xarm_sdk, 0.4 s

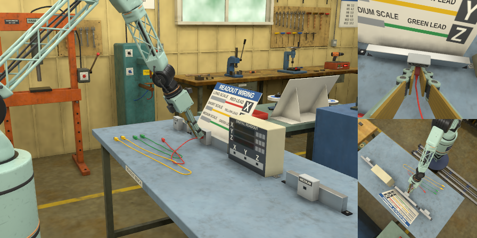R 345 -846 64, 11 -50 -86, -98 -22 0, 15. Base. Camera -1244 -380 537, 95 -22 -24, -23 -97 -1
arm.set_servo_cartesian([345.1, -845.9, 63.6, 179.9, -31.0, -77.4])
arm.set_gripper_position(71)
base.move(0.0, 0.0, 0.0)

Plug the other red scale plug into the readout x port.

arm.set_servo_cartesian([345.2, -846.3, 65.8, 179.8, -31.2, -77.4])
arm.set_gripper_position(143)
base.move(0.0, -0.1, 0.0)
